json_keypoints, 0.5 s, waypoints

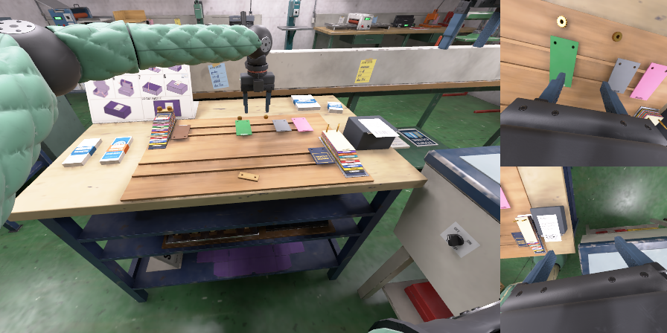R 599 -718 308, 0 0 -100, 0 -100 0, 110. L 803 -212 91, 0 -1 -100, -14 -99 1, 66. Camera 143 -27 400, 74 -18 -65, -24 -97 0
{"right": {"points": [598.8, -718.6, 428.5, 598.7, -653.3, 308.6, 598.7, -783.3, 308.3]}, "left": {"points": [803.6, -211.8, 210.7, 797.1, -255.2, 90.9, 809.5, -169.7, 90.4]}}

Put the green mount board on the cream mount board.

{"right": {"points": [599.1, -718.0, 428.6, 599.0, -652.8, 308.7, 599.0, -782.8, 308.5]}, "left": {"points": [836.3, -164.9, 172.8, 830.0, -207.5, 52.8, 842.3, -122.0, 52.9]}}
